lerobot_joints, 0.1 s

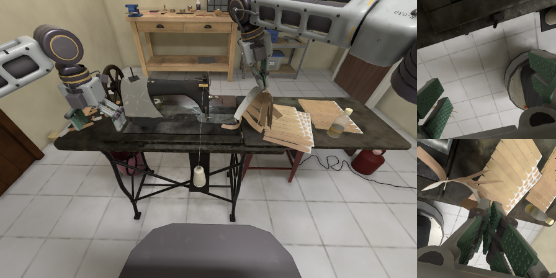R joints 115 17 -107 63 -83 105 -148, 686 -167 992, 5 -38 -92, 12 -92 38, 3. L joints 95 68 -81 107 96 -102 40, 526 347 912, 0 0 -100, 0 -100 0, 112. Torso joints 163. Camera 109 4 1254, 73 2 -68, 2 -100 0
{"right_j1.pos": 115.1, "right_j2.pos": 17.2, "right_j3.pos": -107.4, "right_j4.pos": 63.0, "right_j5.pos": -83.3, "right_j6.pos": 105.2, "right_j7.pos": -147.6, "right_grip.pos": 2, "left_j1.pos": 95.1, "left_j2.pos": 67.8, "left_j3.pos": -81.1, "left_j4.pos": 106.7, "left_j5.pos": 95.7, "left_j6.pos": -102.4, "left_j7.pos": 39.8, "left_grip.pos": 100, "t1.pos": 163.2}

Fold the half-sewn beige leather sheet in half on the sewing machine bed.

{"right_j1.pos": 115.1, "right_j2.pos": 17.1, "right_j3.pos": -107.4, "right_j4.pos": 63.0, "right_j5.pos": -83.3, "right_j6.pos": 105.2, "right_j7.pos": -147.7, "right_grip.pos": 4, "left_j1.pos": 95.1, "left_j2.pos": 67.8, "left_j3.pos": -81.1, "left_j4.pos": 106.8, "left_j5.pos": 95.7, "left_j6.pos": -102.4, "left_j7.pos": 39.8, "left_grip.pos": 100, "t1.pos": 163.2}
